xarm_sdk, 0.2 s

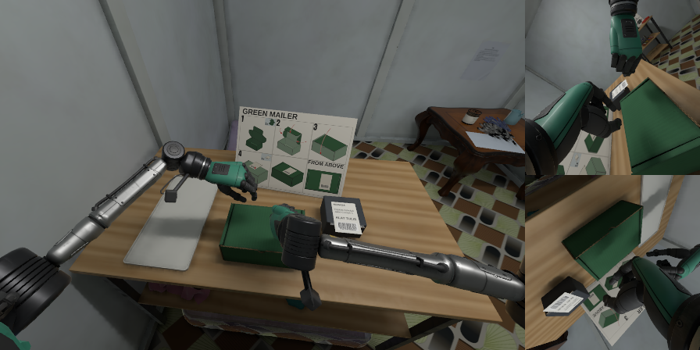R 423 -48 185, 69 -53 -49, 24 81 -54, 13, tips 15 27 124, 16 66 125, 6 43 74, -9 40 66, -22 39 59. L 488 99 178, 13 -42 -90, 5 91 -42, 7, tips 16 -30 124, 16 -61 124, 6 -43 74, -10 -40 66, -21 -39 59. Base. Head 7 41. Camera 103 11 637, 72 9 -69, 12 -99 -1
right.set_servo_cartesian([422.6, -47.9, 185.3, -131.8, 43.3, -159.1])
right.set_gripper_position(112)
right.move_thumb(15.1, 26.9, 124.2)
right.move_index(15.6, 65.6, 125.3)
right.move_middle(6.5, 43.4, 74.1)
right.move_ring(-9.5, 40.2, 65.8)
right.move_little(-21.9, 39.0, 59.5)
left.set_servo_cartesian([487.7, 99.4, 177.5, -155.0, 8.1, -179.7])
left.set_gripper_position(66)
left.move_thumb(15.5, -29.8, 123.7)
left.move_index(15.8, -61.3, 124.5)
left.move_middle(6.2, -43.2, 73.8)
left.move_ring(-9.9, -40.1, 65.9)
left.move_little(-21.4, -39.4, 59.1)
base.move(0.0, 0.0, 0.0)
head.move(7.0, 40.9)

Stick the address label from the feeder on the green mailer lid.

right.set_servo_cartesian([428.8, -74.3, 160.4, -119.8, 37.0, -139.2])
right.set_gripper_position(136)
right.move_thumb(15.2, 25.5, 124.8)
right.move_index(15.5, 68.5, 125.8)
right.move_middle(6.4, 43.5, 74.3)
right.move_ring(-9.2, 40.2, 65.5)
right.move_little(-20.9, 39.0, 59.5)
left.set_servo_cartesian([487.7, 99.1, 177.4, -155.0, 8.0, -179.7])
left.set_gripper_position(47)
left.move_thumb(15.5, -33.8, 122.7)
left.move_index(15.8, -57.3, 123.5)
left.move_middle(6.2, -43.5, 73.5)
left.move_ring(-9.9, -40.1, 65.4)
left.move_little(-21.4, -39.5, 58.0)
